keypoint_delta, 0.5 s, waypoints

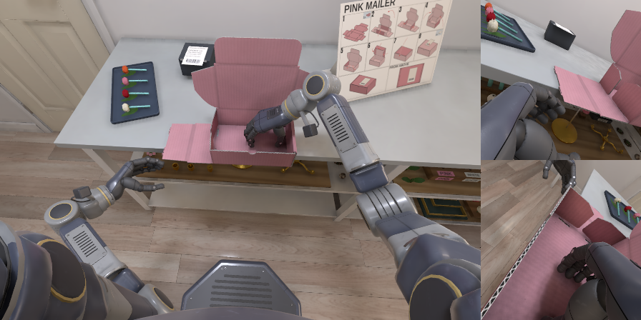R 75 547 408, 0 100 1, -100 0 5, 63, tips 16 7 124, 21 85 125, 4 84 124, -13 86 122, -28 88 109. L -240 577 313, 89 40 19, 16 10 -98, 56, tips 15 -11 125, 21 -82 126, 4 -83 126, -12 -83 122, -27 -85 109. Base. Camera 564, 0 84 54, 100 0 0

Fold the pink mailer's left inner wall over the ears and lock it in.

R502518500495501497504501496t499502501i500499500m500501501r500500500l500499500 L533459505492523528486491530t500500500i500500500m500500500l500500500 B500500500
